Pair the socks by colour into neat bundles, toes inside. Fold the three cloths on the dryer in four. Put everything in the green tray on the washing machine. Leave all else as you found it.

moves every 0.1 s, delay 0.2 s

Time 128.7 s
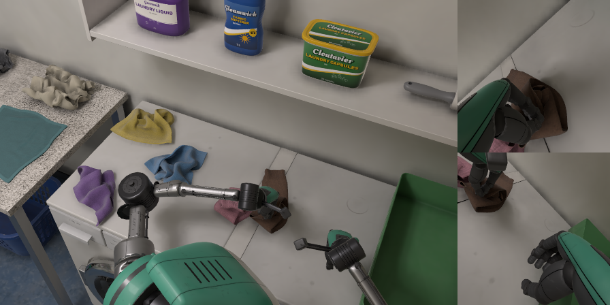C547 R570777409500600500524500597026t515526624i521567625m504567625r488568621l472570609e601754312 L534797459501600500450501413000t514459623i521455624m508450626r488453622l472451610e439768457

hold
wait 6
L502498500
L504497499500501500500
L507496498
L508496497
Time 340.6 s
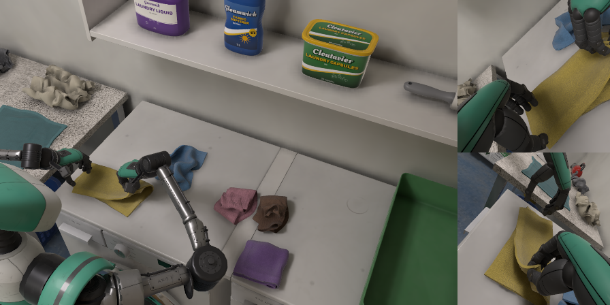C547 R426793480495600503415494552000t514544622i518558625m503557625r488551622l473554610e489768398 L384791493502600504448505415047t515484624i521422625m504422625r487422622l473420609e285754479

R503486510500502500500 L507493499
R503487510500503500500 L508494499
R503488509500503500500 L509495500
R503489510500503500500 L509496500
R503490509 L508496500
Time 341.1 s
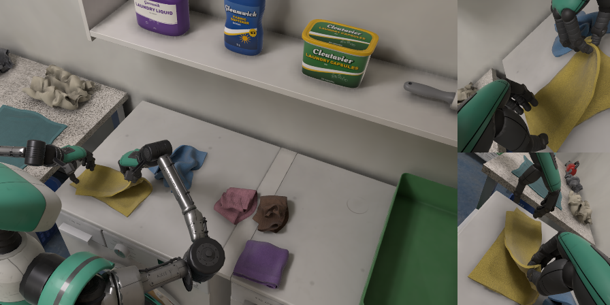C547 R427786485495600503417495555000t514544622i518558625m503557625r488551622l473554610e487766402 L388788493502600504448505415047t515484624i521422625m504422625r487422622l473420609e289753481

R503491508500502500500 L507496500
R502493506 L505497501
R501495504500502500500 L504498501
R501497502
L501499499
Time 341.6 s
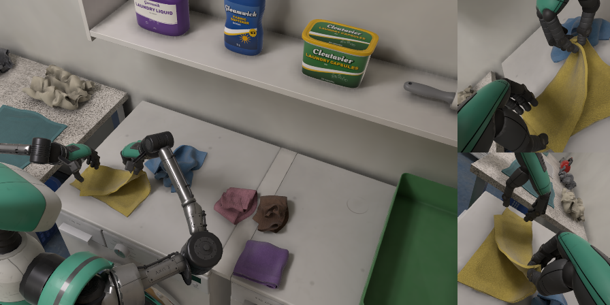C547 R429782490495600503419495559000t514544622i518558625m503557625r488551622l473554610e486763406 L392786493502600504448505415047t515484624i521422625m504422625r487422622l473420609e293753484

hold
hold
hold
R501500503500502500500 L498500501t500495500i500505500m500505500r500505500l500504500
R503500508500504500500 L496501502500500499500
R506500514500508499500 L493501503t500495500i500505500m500505500r500505500l500504500e490496495
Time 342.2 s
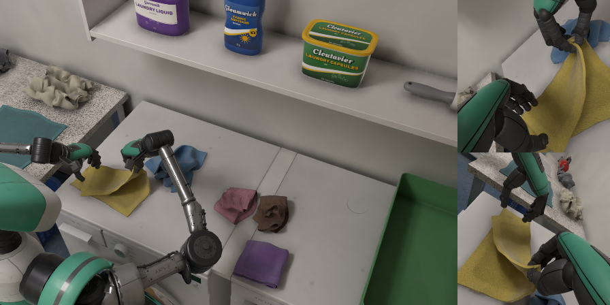C547 R430781491495600503420495560000t514544622i517558625m503557625r488551622l473554610e485763406 L392786493502600504448505415044t515483625i521423625m504423625r487423622l473421609e294753484

R508500519501511499500 L491502504t501495499m500501500l500503500e488496494
R510500523501513500500 L488502506t501484497i500507499m500504499e487499493
R510501525501514500500 L488504506t500497500i500502500m500501500
R511502525500515500500e496493509 L487505507t500504501i500499500
R510503524500516500500 L488506507
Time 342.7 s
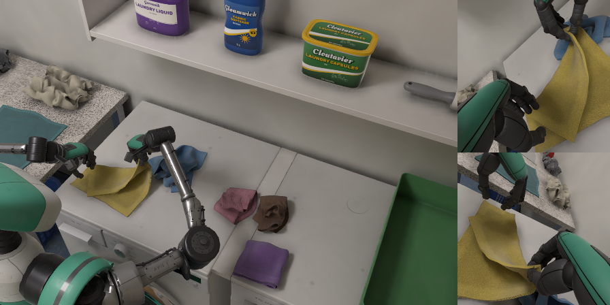C547 R433781499496600504431495572000t513544622i517558625m503557625r488551622l473554610e484762409 L388787495503600504448505415025t515471623i521431625m504429625r487428622l473426609e289752481

R509506523500516500500 L488507506
R509509522501517499500 L489507506
R509513522501517499500 L490509507
R508516521501516500500 L490511507
R507519518500515500500 L491511507
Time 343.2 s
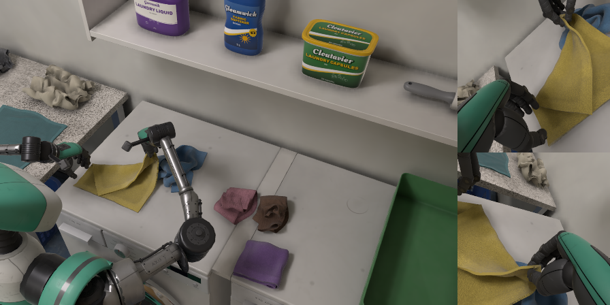C547 R438785513498600505456495590000t513544622i517558625m503557625r488551622l473554610e481760414 L382791499503600504448505415033t515477624i521429625m504429625r487428622l473426609e281754477

R505518515500513500500 L492510506500501500500
R504514511500510500500 L495508505
R502510507501507500500 L496505503
R501505503 L498502501
R501502501500502500500 L499501500500500501500
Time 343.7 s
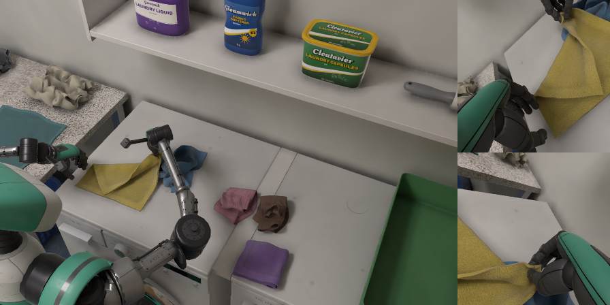C547 R441793519498600505474495596000t513544622i517558625m503558626r488551622l473554610e478762416 L379795502503600504447505415034t515478624i521429625m504429625r487428622l473426609e278755474

L500500500
hold
hold
Rt506526486i502481492m502490495r500501500l500501500
Rt504508496i503494497m501499498r499509501l499507500
Rt502486502i503508500m501510500r500514500l499514500
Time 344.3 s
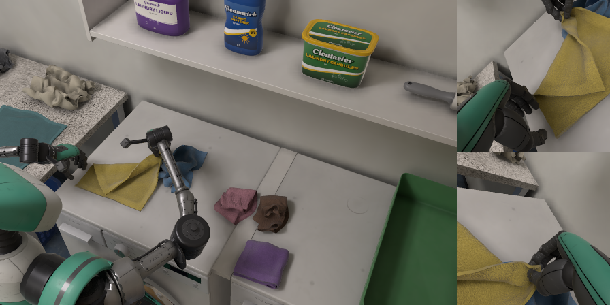C547 R441794520499600505476495597000t513544622i517558625m503558626r488552622l473554610e478762417 L378796502502600504447505415034t515478624i521429625m504429625r487428622l473426609e278755474

Rt501478503i503513500m501513500r500517500l500517500
Rt501476503i502514501m501513500
Rt500487501i501507500m500506500r500507500l501507500
Rt500496500m500501500
Rt500501500
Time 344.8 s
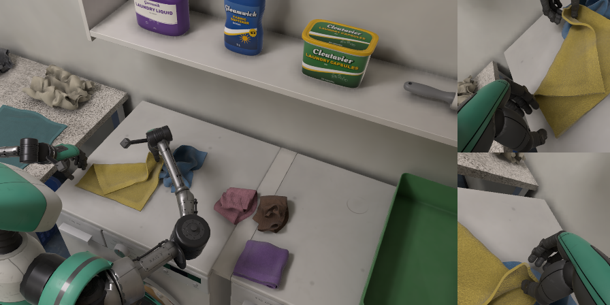C547 R441794520499600505476495597034t515523625i521572626m504572625r487570622l472572610e478762417 L378796502502600504447505415034t515478624i521429625m504429625r487428622l473426609e278755474

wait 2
R500495499 L501500500
R500490499
R500483499500502499500 L501500499
R500480497500503499500 L501500499499499500500
R499481493500506500500 L502500499
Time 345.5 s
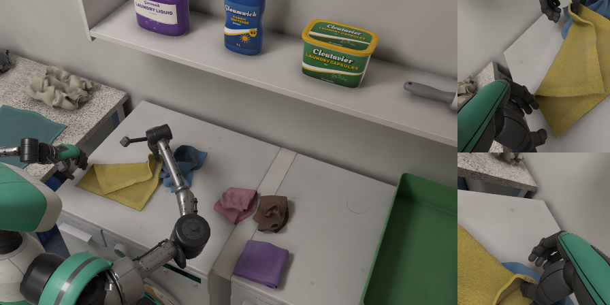C547 R441791520499600505476495597034t515522624i521572625m504572625r487572622l473574610e478762417 L378796502502600504447505415034t515478624i521429625m504429625r487428622l473426609e278756474

R499487487500508500500e507491492 L502500499500498500500
R497491478500511500500 L502500499
R495492471500512500500 L502500499
R493495466499513500500 L502500499
R492497466499514500500 L503500499500499500500
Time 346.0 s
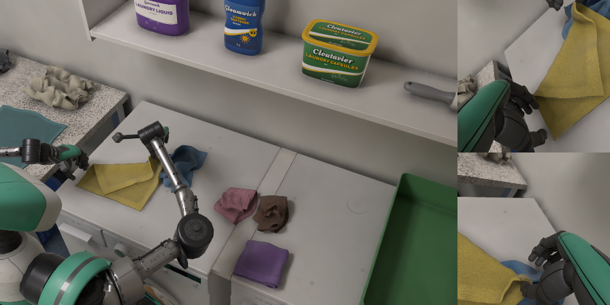C547 R441784513500600505490495599034t515522624i521572625m504572625r487572622l473574610e481758414 L379796502502600504449504414034t515478624i521429625m504429625r487428622l473426609e279755475

R492499467499513500500 L503500499
R492501469499512500500 L503500499
R492505471499512500500 L502501499500499500500
R491509472499512500500e505499492 L503501499
R491513473499512500500 L503501499
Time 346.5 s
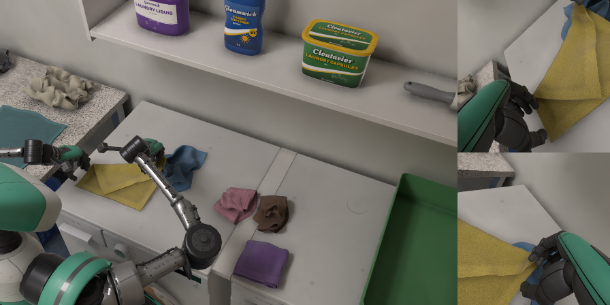C547 R437783497501600505513495599034t515522624i521572625m504572625r487572622l473574610e486757406 L381796502502600504450504414034t515478624i521429625m504429625r487428622l473426609e281756476

R492514474499511500500 L504501499
R493517477499509500500 L504502499500499500500
R494518481499507500500 L504503499
R495520485499505500500 L504503499500498500500
R496519489500504500500 L504503499
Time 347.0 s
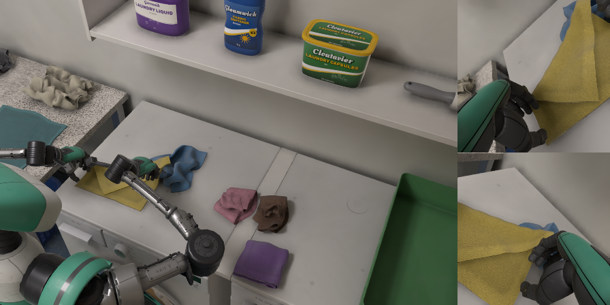C547 R433791484502600504531495595034t515522624i521572625m504572625r487572622l473574610e488759403 L383797501502600504451504413034t515478624i521429625m504429625r487428622l473426609e283756477

R497517493500503500500 L503503498
R498513495 L502502499
hold
hold
hold
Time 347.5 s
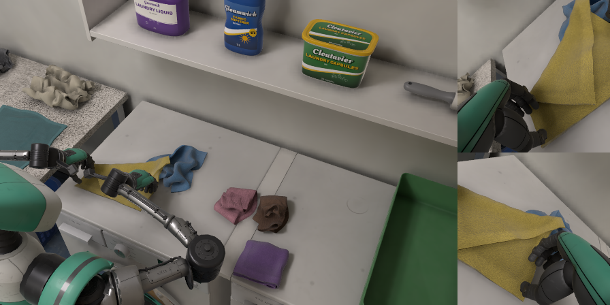C547 R432799480502600504536496593034t515522624i521572625m504572625r487572622l473574610e488763401 L384799501502600504452504412034t515478624i521429625m504429625r487428622l473426609e285757479

R500501500 L500501499
R500508500 L500507500
R500515500 L500515500
R500517500 L500517500
R500515500 L500515500500499500500
R500511500 L500510500
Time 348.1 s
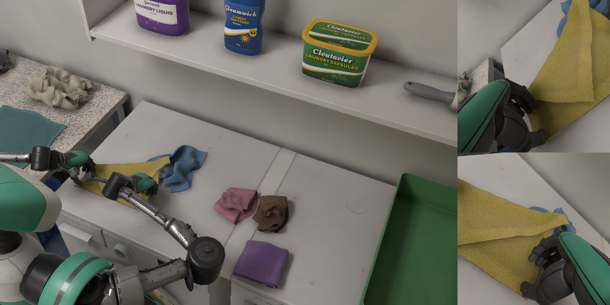C547 R432803480502600504536496593034t515522624i521572625m504572625r487572622l473574610e488764401 L384803501502600503452504412034t515478624i521429625m504429625r487428622l473426609e285758479

L500509500
R501507501 L501508501
R501506501t501498501 L501506502
R501505501 L500505501
Rt501497501 Lt501502500m501499500
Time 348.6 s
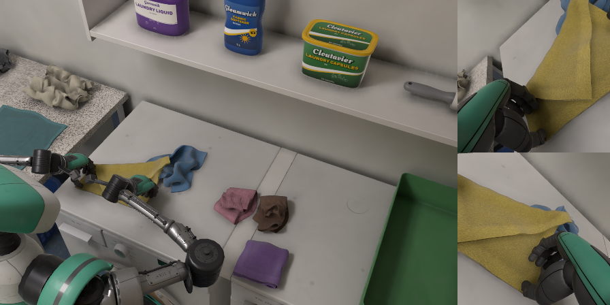C547 R431804479502600504536496593033t514524624i521572625m504572625r487572622l473574610e488766400 L384804500502600504453504412033t514477624i521429625m504429625r487428622l473426609e285759479

R501504501m499500500 L500504501
hold
Rt501497501 Lt501502501
Lt501497500i500501500r500505500l500504500
Lt501491499i500504500m499502500l500505500
Rt501497500 L500504500t501485497i500507499m499504499
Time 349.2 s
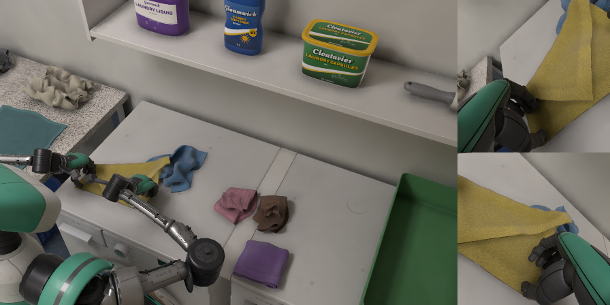C547 R431804480502600504536496593033t515523624i521572625m503571625r487572622l473574610e488766401 L384804501502600504453504412034t515478624i521429625m505429625r487429622l473427609e285759479

Rm501500500 Lt501488498r500503500l500503500
Rt501500500m501498500r500498500 Lt501494499m500503500r500503500l500503500
Rt501503500i500496500m500495500r500495500l500497500 L500503500t501487496i499509498m500506499r500504500l500504500
R500503500t500504500m500495500r500495500 Lt503476489i499516495m501509498
Ri500496500m500495500r500495500l500496500 L500504500t503475488i499516494m501510497r500503500l500503500
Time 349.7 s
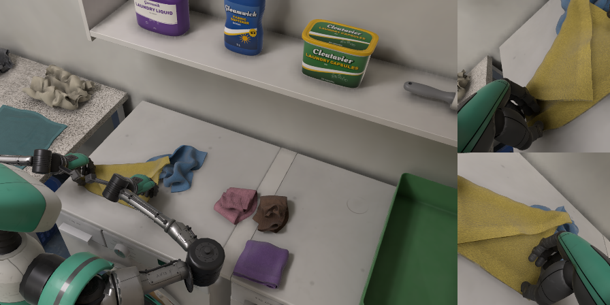C547 R431804480502600504536496593033t515522624i521572625m504570625r487571622l473574610e488766401 L384805501502600504453505412015t516464622i521435624m504433624r488435622l473433609e285760479

Rt500504500i500496500m500495500r500494500l500496500 Lt503480490i500514495m500508498r500503500l500504500
R501504500i500496500m500495500r500494500l500495500 L500504500i500515495r500503500
Rt501504500i500496500m500495500r500494500l500495499 Lt503480490i500516495m500507499r500503500l500503500
Rt501504500i500496500m500495500r500494500l500494499 Lt503479489i499517494m501508498r500503500l500503500
Rt500504500i500496500m500495500r500494500l499495500 Lt502478489i499518494m501509498r500503500l500503500
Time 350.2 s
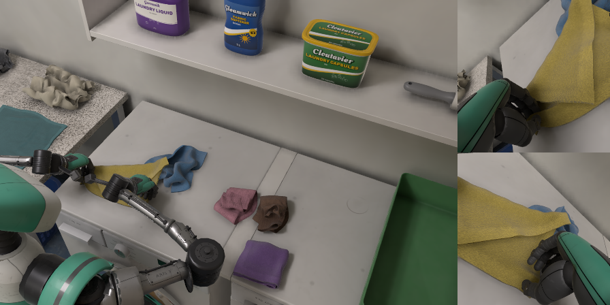C547 R431804479502600504536496593021t515526624i521564625m504562625r487561622l473566609e488766400 L384805501503600504453505412000t517455619i521440624m504440623r488440622l473439609e285760479

Rt500504500i500496500m500495500r500494500l499496500 Lt502477488i499518493r500503500l500503500
Rt500504500i500496500m500495500r500494500l500496500 Li499519493m500509497
Rt500505500i500496500m500494500r500494500l500495500 Lt502475487m500510496r500503500l500502500
Ri500496500m500494500r500494500l500495500 Li497519492
Rt501505500i500496500m500494499l500495500 L500505499i497520492m500510496l500502500
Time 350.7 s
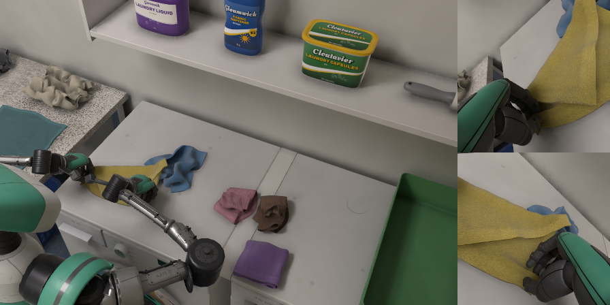C547 R431804479502600504536496593011t515531624i521558625m504555626r487552622l472559609e488766400 L384805501503600505453505412000t518455620i523441625m504441624r488444622l473442610e285760479

Rt501505500i500496500m500494499l500495500 Lt502475486r500501500
Rt500506500i500496500l500495500 L500504500m501511496
Rt500501500i500495500l500495500 Lt502474485r500501500l500501500
Ri500494499m500499499 Li496521491r500501500
Ri500493498 Lt501473485r500501500l499501500
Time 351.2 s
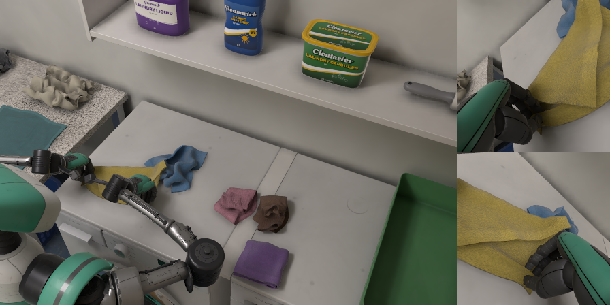C547 R431804480502600504536496593003t514533625i521554626m504550626r487547622l472551609e488766400 L384804501503600504453505412000t519455621i524441625m504443624r488447622l473444610e285760479

Rt502517495i499493497m501495497 Lm501509496r500501500
Rt504531488i498486494m501491496 Li490518492m500507497r500501500l500502500
Rt506542478i497480489m501487493 Lm500508497r500501500
L500505500i492520492r500501500
Rt505540479 Lt504475486i498522491
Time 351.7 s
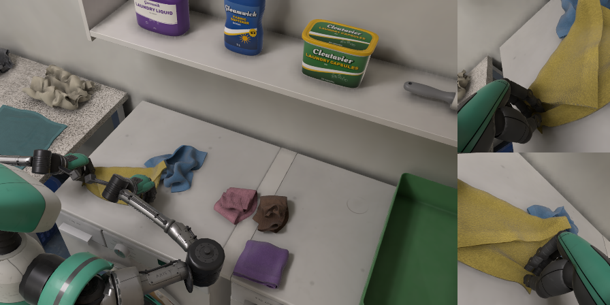C547 R431804479502600504536496593000t515535625i521551625m504550626r487547622l472549609e488766400 L384804500503600504453505412000t517453620i524442625m504446623r488448622l472446610e285760479

Rm498487493 Li500523490
Ri497480490 Lr500501500
L499505501l500501500
Lt503474485m501509496
Rt505539479m501487493 Lt502474485
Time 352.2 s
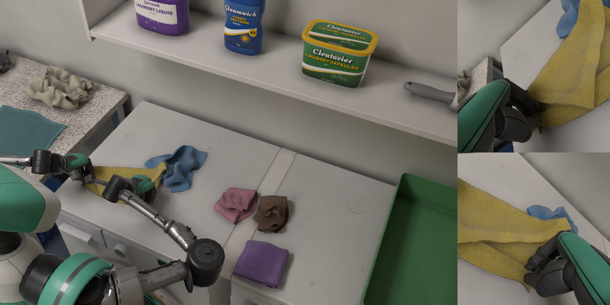C547 R431804479502600504536495593000t515537624i521551625m504550626r487547622l472549609e488766400 L384804501503600504453505412000t518453620i523441626m504446624r488449622l473447610e285760478

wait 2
R501503501 Li496524490r500501500
R500501501 L501503500499501501500
R500499500499499500500 L501500499499502501500
R499495500 L500496499499503501500t503473484l500501500
R499490499500498500500 L500491498499503500500m501509496
R497485499500497500500 L500485498499504500500i497525489
R497484498500496500500i498479489 L500483497499504500500r500501500
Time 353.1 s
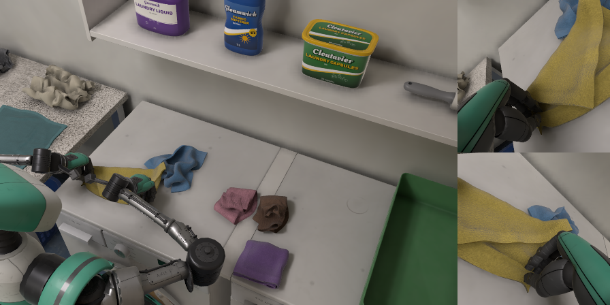C547 R431803479502600503535496594000t515537624i521551625m504550626r487547622l472549609e488766401 L384804500502600503451504413000t517453621i522441626m503447624r488451622l473448610e285759478

R497485499500496501500m501487493 L501484498500504501500t503472484
R498487499500497501500 L501487498500504501500m502509495
R498490499500498500500 L501490499l500501500
R498493499500498500500 L500493499500502500500i496526488
R499496500 L500495500m501510495
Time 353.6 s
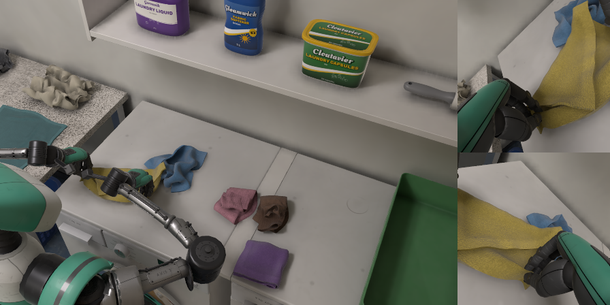C547 R430796479501600503530497595000t515537624i521551625m505550626r487547622l472549609e489763401 L385796499502600503445503417000t518452621i523441627m503447625r488451622l473449610e284757478

hold
R500500500 L500500500
hold
hold
hold
hold
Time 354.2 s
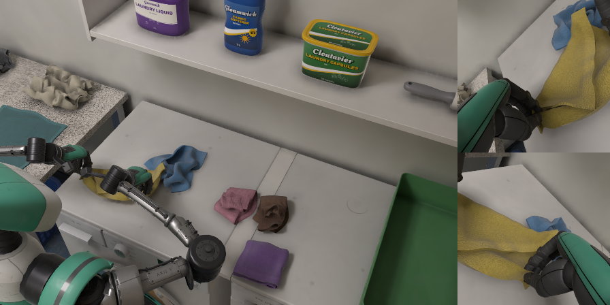C547 R430794479501600503528497596000t516537624i521551625m505550626r487547622l472549609e489762401 L385795499502600503444503418000t518452621i523441627m504447625r488451622l473450610e284756478

hold
L500501500
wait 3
R500495499 L499495499500501500500
R499489499500499500500 L499489498
R498482498500498500500 L498481498500502500500
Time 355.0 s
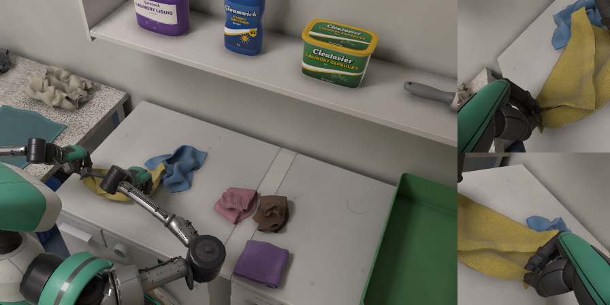C547 R430794479501600503528497596000t516537624i521551625m505550626r487547622l472549609e489762401 L385795499501600502443503418000t518452621i523441627m504447625r488451622l473450610e284756478

R497476497500497500500 L498476497500503500500
R496471495500496500500e499485503 L497470497500504499500
R495467495500496500500e500483503 L497466496500504499500
R494465494500497500500e499483504 L496464495500504500500
R494465494500497500500 L495465495500504500500
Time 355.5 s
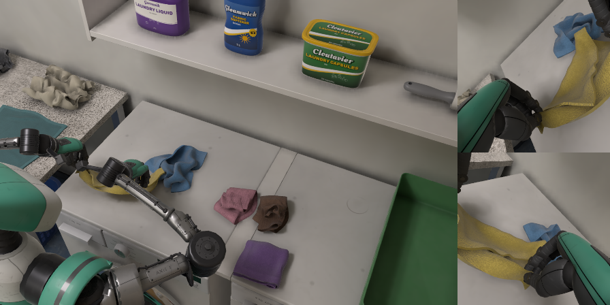C547 R428782477501600503523496597000t516537624i521551625m505550626r487547622l472549609e489756402 L384782498503600502439503421000t518452621i523441627m504447625r488451622l473450610e283753478

R494465493500497500500 L495465495500504500500
R494466493499497500500 L495466494500504500500e500487499
R493466493500497500500 L495466493500504500500
R493465492500497500500 L494466493500504500500
R492466491500497500500 L493466492500504500500
